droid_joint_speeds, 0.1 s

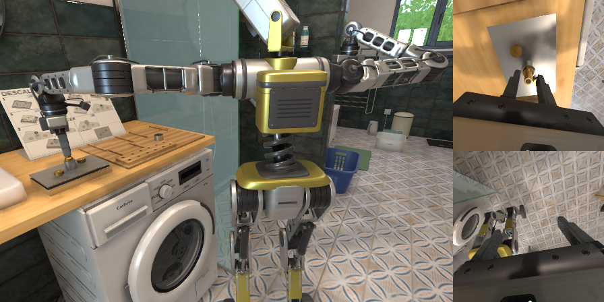R joints 148 89 -109 134 -60 116 -128, 241 -329 1130, 0 0 -100, 0 -100 0, 110. L joints 82 134 -90 79 96 -86 -116, 5 697 984, 0 0 -100, -87 -49 0, 32. Torso joints 431. Base. Camera -744 217 1257, 93 -5 -37, -6 -100 -2

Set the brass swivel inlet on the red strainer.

[0.00, 0.00, 0.00, 0.00, 0.00, 0.00, 0.00, 0.00, 0.00, 0.00, 0.00, 0.00, 0.00, 0.00, 0.00, 0.51, 0.000, 0.000, 0.000, 0.00]
